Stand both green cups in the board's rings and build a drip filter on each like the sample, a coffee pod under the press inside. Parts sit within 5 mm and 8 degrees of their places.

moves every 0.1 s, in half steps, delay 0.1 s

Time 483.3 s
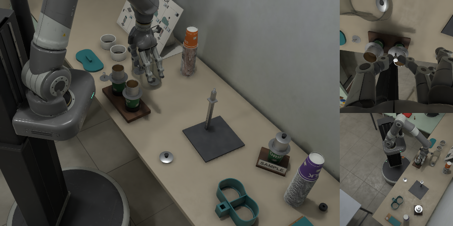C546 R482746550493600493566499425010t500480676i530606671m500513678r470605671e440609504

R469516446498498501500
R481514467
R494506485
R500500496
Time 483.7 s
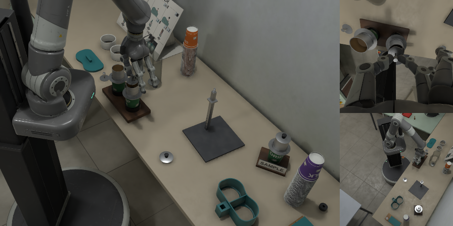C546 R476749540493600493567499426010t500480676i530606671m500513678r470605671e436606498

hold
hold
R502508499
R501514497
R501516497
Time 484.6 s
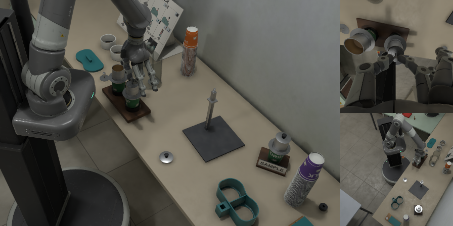C546 R476754540493599492567499426010t500480676i530606671m500513678r470605671e439608500

R500512500
R500506500
hold
hold
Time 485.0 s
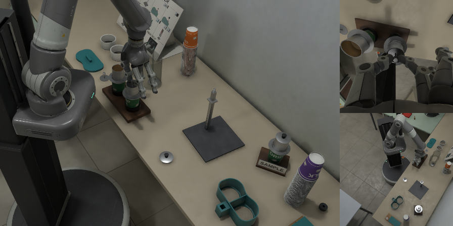C546 R476756540493599492567499426010t500480676i530606671m500513678r470605671e440609502

hold
Rt500502499m500497499
Rt500501500m500499500
Rt500498500m500501500
Rt500497500m500503500
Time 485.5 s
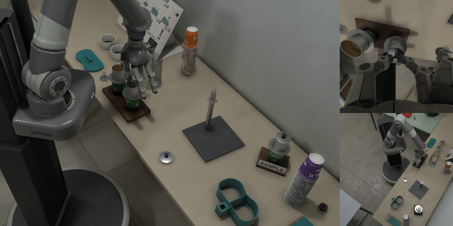C546 R476756540493599492567499426011t500480676i530606671m500514679r470605671e440609502

Rt500496500m500504500
Rt500492500i500505497m500510500r500505497
Rt500494500i500512492r500512492
Ri500513491r500515489
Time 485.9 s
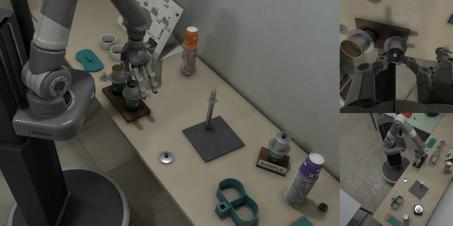C546 R476756540493599492567499426020t500476676i530607670m500519679r470606671e440609502

Ri500512491m500505500r500512490
Rt500497500i500508494m500504500r500508493
Rt500498500i500505496m500502500r500505496
Ri500502498m500500499
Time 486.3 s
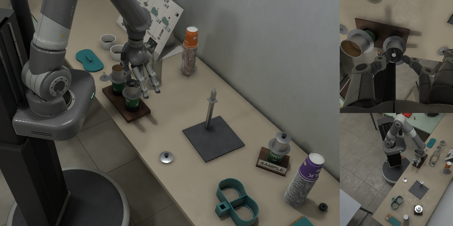C546 R476756540493599492567499426030t500472676i530622659m500526678r470621659e440609502

R496492505t500501500m500499500
R490478510502498499500t500501500i500503497
R483468523503496498500
R478470538506492494500
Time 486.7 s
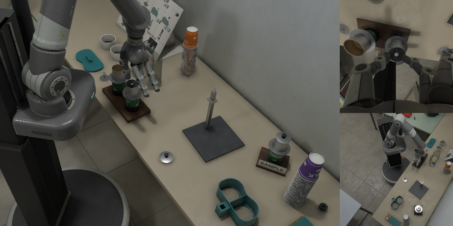C546 R475754541494600493568499426031t500472676i530621661m500526678r470624657e438608501

R480476546508490493500
R482486545507490496500
R487492530505494497500
R494498513503498498500
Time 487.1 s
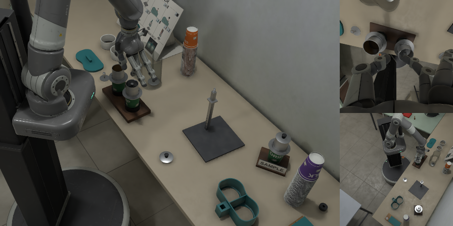C546 R471749550498600497572500431030t500472676i530622659m500525678r470624657e434606499

Rr500501499
hold
R502500499
hold
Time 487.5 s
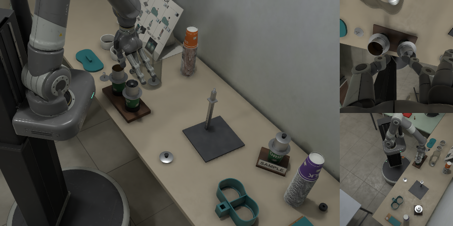C546 R470749552499600499573500432030t500472676i530622659m500525678r470624657e433606499

Rt500499501m500501500r500500501
Rt500491504i500499501m500509503r500495505
Rt500470507i500491507m500528505r500484512
Rt500449503i500481513m500550502r500479515
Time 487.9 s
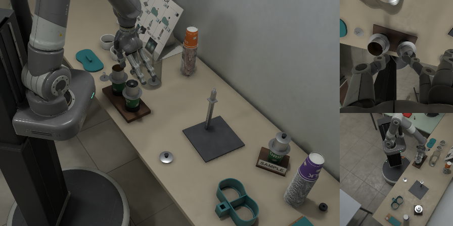C546 R471749552499600499573500432040t500468678i530621660m500531680r470622659e433606499

Rt500445497i500473516m500550498r500474516
Rt500463494i500477511r500479510
Rt500480494i500486506m500519495r500486506
Rt500491496i500495502
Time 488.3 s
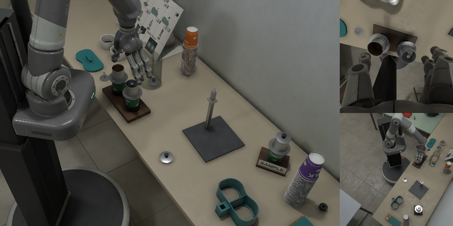C546 R471749552499600499573500432147t500413679i530593677m500584680r470593677e433606499

hold
R498498504t500501499i500495501m500497500r500495501
R485492522t500510499i500487500m500488500r500487500
R471488547502498499500t500511499i500488500m500488500r500488500
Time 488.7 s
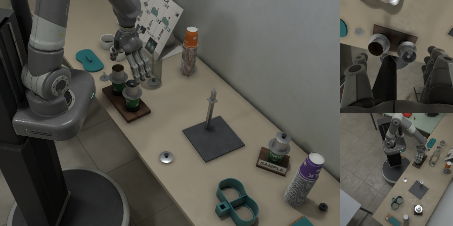C546 R470748552499600499573500432153t500409677i530590678m500589678r470589678e433606499

R457488569503496498500t500509499i500490499m500490499r500489499
R444490583504494495500t500508500i500489500m500489500r500489500
R437494587506492494500t500507500i500488500m500489500r500488500
R434500586510488494500t500507500i500488500m500488500r500488500
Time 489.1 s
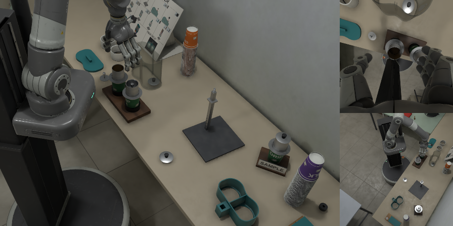C546 R460746568501600501575500434125t500423676i530571678m500571678r470571678e431607503

R434510586514484492500t500507499i500488500m500489500r500488500
R434520582516482488500t500507499i500488500m500488500r500488500
R441544569518478487500t500508499i500488500m500488500r500488500
R450568554520478486500t500509500i500488500m500488500r500488500
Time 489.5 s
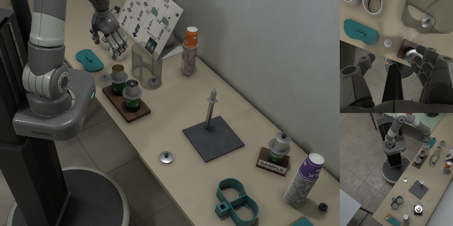C546 R445749587508599511583500444103t500431676i530556678m500557678r470556678e427609511

R465590532517482490500t500510500i500488500m500488500r500488500
R476600514514486492500t500511500i500488500m500488500r500488500
R488600503509492495500t500512500i500488500m500488500r500488500
R494592497505496497500t500511500i500488500m500488500r500488500
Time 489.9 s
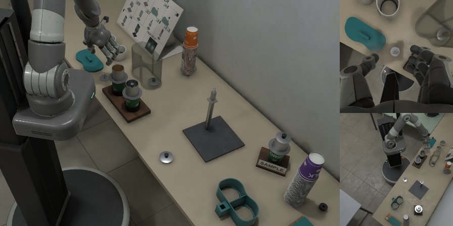C546 R438769593512597522589499455077t500442676i530542678m500542678r470542678e421616525

R498572497t500512500i500488500m500488500r500488500
R500550496t500512500i500489500m500489500r500489500
R502526496t500512500i500495500m500495500r500495500
R502508496502500499500t500512500i500496500m500496500r500497500
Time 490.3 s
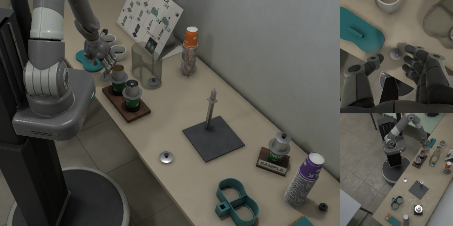C546 R437783593513596523590499456050t500455676i530528678m500529678r470528678e417626538

R502500499t500512500
Rt500512500
Rt500502499i500498499m500497499r500498499
Rt500503500i500499500m500499500r500499500
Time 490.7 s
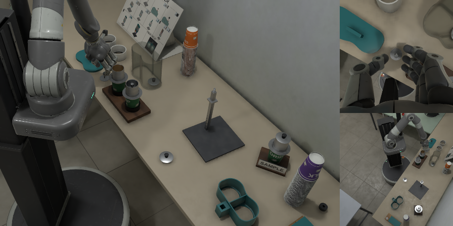C546 R437784593513596524590499456034t500469676i530526678m500526678r470526678e416627539

R501512497t500502500i500499500m500499500r500499500
R501536497t500505499i500498500m500499500r500498500
R500548500t500501500i500501500m500500499r500500501
R500544500t500503500i500499500m500499500r500499500
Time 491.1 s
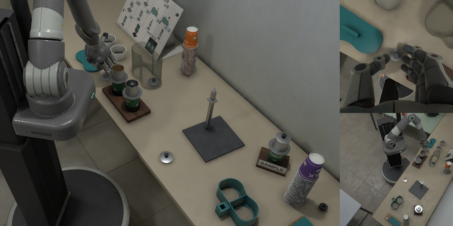C546 R437789593513596524590499456030t500471675i530524678m500525678r470525678e415629541

R500526500t500501500i500501500m500501500r500501500
R502510499i500501500
hold
R499500498
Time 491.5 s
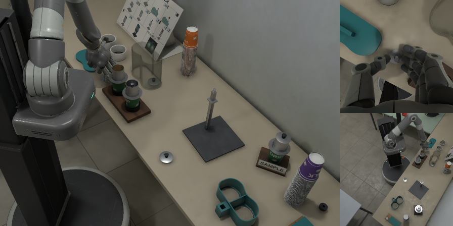C546 R438794593513596524590499456030t500472675i530525678m500525678r470525678e414634546

hold
Rt500504500i500495500m500496500r500495500
hold
Ri500495500m500496500r500495500
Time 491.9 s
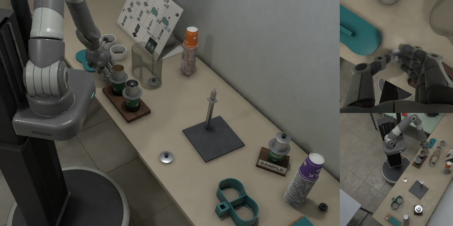C546 R437794593513596524590499456027t500474675i530523678m500524678r470523678e414634546

Rt500504500i500495500m500496500r500495500
Rt500504500i500495500m500496500r500495500
Rt500504500i500495500m500496500r500495500
Rt500504500i500495500m500496500r500495500
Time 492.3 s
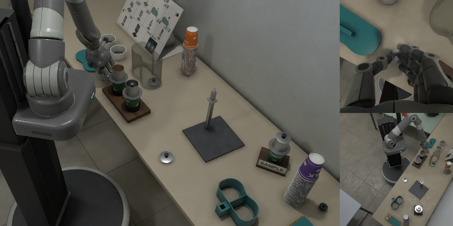C546 R437794593513596524590499456018t500478675i530517678m500519678r470517678e414634546

Rt500504500i500495500m500496500r500495500
Rt500504500i500495500m500496500r500495500
Rt500499500i500495500m500501500r500495500
Ri500495500m500501500r500495500
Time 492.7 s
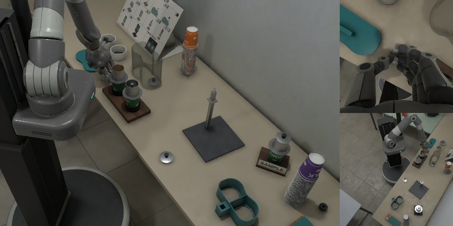C546 R437794593513596524590499456012t500481676i530512678m500516678r470512678e414634546

Rt500501500i500500499m500498500r500500499
Rt500505499i500500499m500496499r500500499
hold
R500486500
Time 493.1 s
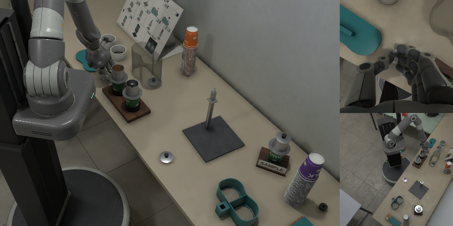C546 R437794593513596524590499456011t500482676i530509677m500516678r470509677e414634546

R501464497t500503499
R503436494m500496499
R506412490
R508398486
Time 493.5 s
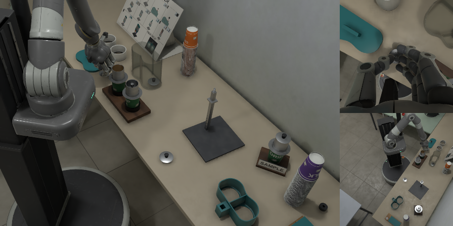C546 R438783592513596524590499456011t500483675i530509677m500516679r470509677e415628540

R510394478
R518394471500498500500e534436395
R524400461
R534412448
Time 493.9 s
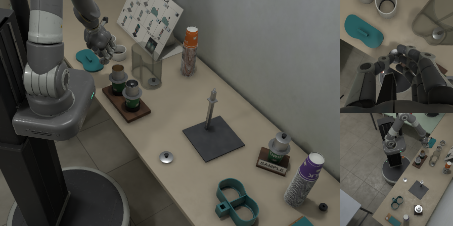C546 R441761587513596525590499456011t500483675i530509677m500516679r470509677e420613520

R542428437
R551452429
R556480426
R551502436
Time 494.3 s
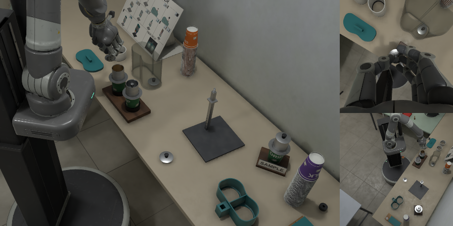C546 R451747573513596525590499457011t500483675i530509677m500516679r470509677e423604498

R538514455
R524514474
R512506489
R502500496500500500500
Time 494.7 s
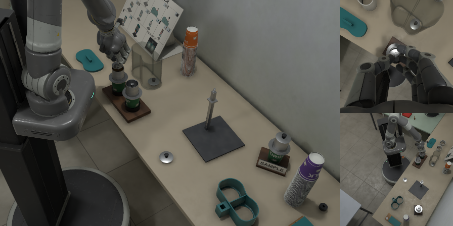C546 R458749564513596525590499457011t500483675i530509677m500516679r470509677e426603493

hold
hold
R501506502
R501512502
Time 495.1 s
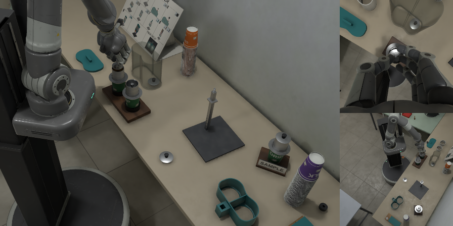C546 R458749564513596525590499457011t500483675i530509677m500516679r470509677e426603493

R500514500
R500514500
R500512500
R500510500
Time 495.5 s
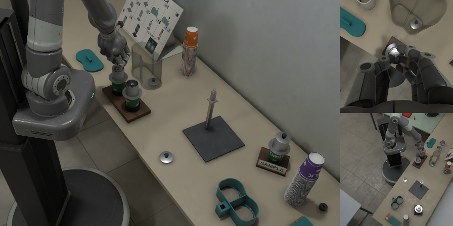C546 R458753564513596525590499457011t500483675i530509677m500516679r470509677e427604496

R500508500
R500506500
hold
hold
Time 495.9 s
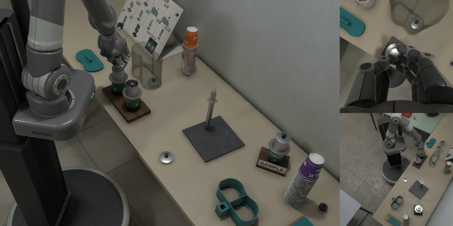C546 R458754564513596525590499457011t500483675i530509677m500516679r470509677e428605498

R499500498
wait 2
Rt500501500
Rm500499500
Rt500499500i500501500m500501500r500501500
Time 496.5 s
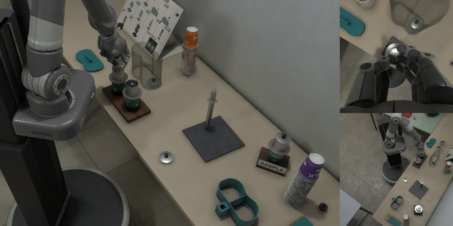C546 R458754564513596525590499457011t500483675i530509677m500516679r470509677e428605498

Rt500498500i500503500m500502500r500503500
Rt500496500i500504500m500503500r500504500
Rt500495500i500505500m500505500r500505500
Rt500491500i500513501m500508500r500513501
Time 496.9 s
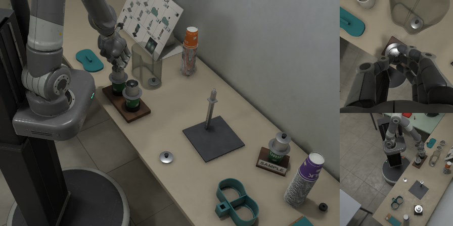C546 R458754564513596525590499457015t500481676i530512677m500518679r470512677e428605498

Rt500494500m500506499
Rt500496500r500509500
Rt500498500i500504500r500504500
R503496498
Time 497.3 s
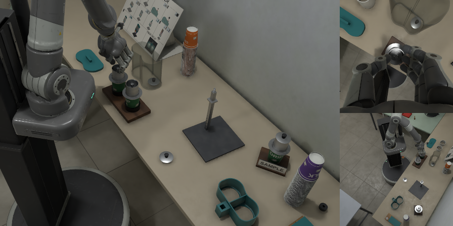C546 R458754564513596525590499457029t500473676i530524678m500525678r470523678e428605498

R515480489
R526462481
R540462477
R545474478
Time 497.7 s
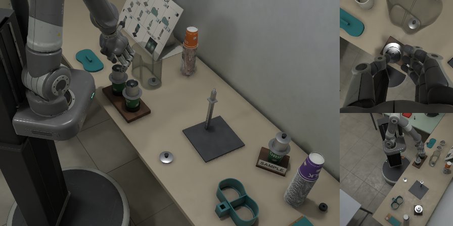C546 R461750562513596525590499457030t500472676i530525678m500526678r470525678e427603493

R532488488
hold
hold
hold
